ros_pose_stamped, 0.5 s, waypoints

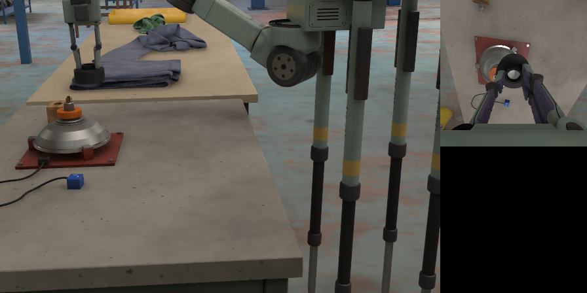R 747 44 215, -2 0 -100, -100 -7 2, 32. Base. Camera 584 1474 484, -10 -94 -33, -99 11 -2
pose: {position: {x: 0.7466, y: 0.0440, z: 0.2147}, orientation: {x: 0.730, y: -0.683, z: -0.006, w: 0.005}}
gripper: {position: 0.0318}
base: {forward: 0.0000, left: 0.0000, turn_left: 0.000}

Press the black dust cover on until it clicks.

pose: {position: {x: 0.7947, y: 0.0955, z: 0.2001}, orientation: {x: 0.735, y: -0.678, z: -0.001, w: -0.002}}
gripper: {position: 0.0000}
base: {forward: -0.0002, left: 0.0001, turn_left: 0.000}
